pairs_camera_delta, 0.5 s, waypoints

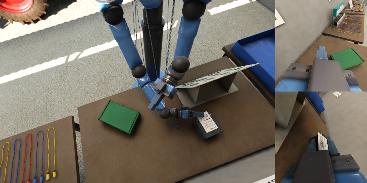R 390 143 815, 100 4 6, 6 -6 -100, 40. L 64 69 574, -55 83 4, -64 -46 61, 0. Base. Camera 1717, -11 -44 -89

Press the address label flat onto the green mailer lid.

R: position x=+0 y=+0 z=+0 grip=-40 | L: position x=+0 y=+0 z=+0 | base forward=+0 left=+0 turn_left=+0.0
